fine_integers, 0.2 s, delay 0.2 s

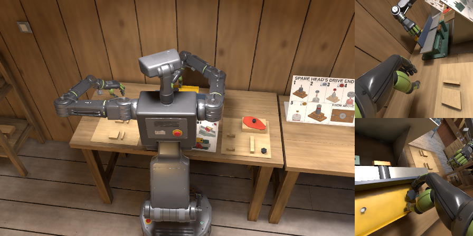R 502 -2 143, 3 -3 -100, -67 74 -5, 47, tips 15 16 124, 23 78 126, 6 78 125, -10 40 66, -21 39 60. L 402 351 168, 13 -23 -97, -48 84 -26, 24, tips 15 -27 124, 21 -66 126, 5 -66 125, -13 -67 121, -27 -68 110. Base. Camera -1079 -141 1501, 69 6 -72, 5 -100 -3
50216,-205,14333,-11247,29124,-664,4729,1456,1570,12436,2336,7798,12551,611,7800,12542,-1013,4019,6592,-2110,3947,5977,40155,35131,16810,-7846,29477,-3906,2394,1522,-2706,12382,2088,-6615,12568,450,-6584,12483,-1272,-6674,12130,-2728,-6840,10952,0,0,0

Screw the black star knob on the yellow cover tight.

50248,-162,14322,-11214,29134,-700,3431,1465,2236,12440,2335,6995,12553,608,6995,12543,-1017,4016,6517,-2081,3949,5990,40164,35181,16782,-7846,29479,-3902,2433,1520,-2716,12382,2090,-6611,12569,449,-6591,12480,-1281,-6635,12124,-2736,-6855,10953,-1,2,0
